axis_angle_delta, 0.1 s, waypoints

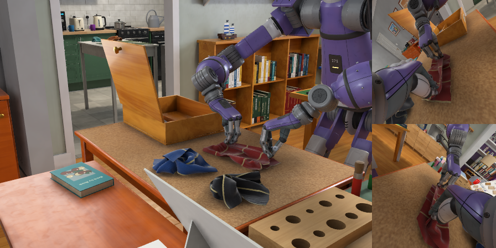R 487 -59 820, -1 6 -100, -11 99 6, 0, tips 10 44 122, 20 50 125, 4 57 125, -12 48 121. L 463 98 819, 14 -8 -99, -57 81 -15, 0, tips 12 -44 124, 22 -49 125, 3 -49 126, -13 -47 122. Base. Camera 1264 825 1239, -53 -79 -30, -83 56 -1

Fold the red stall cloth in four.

right position: -0.4 -0.1 -1.2; rotation: 1.00 -0.09 0.00 1.7; thumb: 0.8 2.3 -1.1; index: -0.1 -1.9 -0.9; middle: 0.1 -0.7 -0.3; ring: 0.0 0.0 0.0
left position: -0.4 0.0 -1.1; rotation: -0.05 -0.31 -0.95 0.2; thumb: 0.6 -2.7 -1.3; index: -0.2 1.8 -0.8; middle: 0.2 1.0 -0.6
base: 0.0 0.0 0.0
